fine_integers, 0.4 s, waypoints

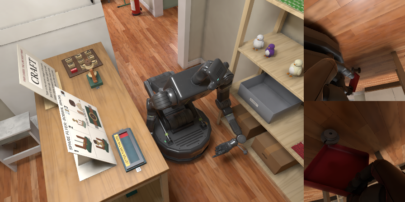R 106 -439 207, 40 -92 -4, 61 30 -74, 0, tips 15 39 124, 25 50 125, 7 52 124, -10 43 55, -22 42 51. L 383 91 289, 12 -98 17, 31 20 93, 52, tips 15 -1 125, 15 -92 126, 6 -44 74, -10 -41 66, -21 -39 59. Base. Camera 951 -572 1852, -62 22 -75, 42 91 -8
10551,-43900,20659,3016,18187,-14854,0,1504,3929,12386,2450,4985,12492,664,5200,12375,-1005,4307,5537,-2204,4163,5062,38337,9076,28868,13644,3182,-1814,5216,1494,-74,12473,1467,-9210,12569,631,-4370,7397,-1004,-4067,6580,-2096,-3889,5947,0,0,0

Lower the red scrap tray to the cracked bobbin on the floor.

10190,-41670,21009,2971,19634,-14244,0,2005,7481,10437,1786,3190,11532,466,3406,11169,-998,4264,5560,-2130,4082,5141,38324,9063,28852,13640,3186,-1818,5232,1497,-72,12473,1472,-9186,12562,633,-4324,7381,-1007,-4065,6579,-2061,-3895,5959,1,2,0
